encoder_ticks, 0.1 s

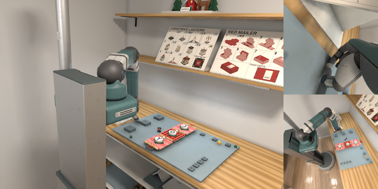R joints -34 77 89 -28 -49, 558 321 893, 46 -24 -86, 32 94 -9, 5, tips 19 32 107, 18 60 108, 6 44 75. Torso joints 905. Base. Camera -484 -718 1582, 68 66 -30, 71 -70 5
1658,2930,3056,1725,1494,5,19,32,107,18,60,108,6,44,75,905,0,0,2048

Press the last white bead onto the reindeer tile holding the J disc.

1658,2932,3054,1730,1491,1,18,34,107,19,58,108,6,44,75,905,0,0,2048
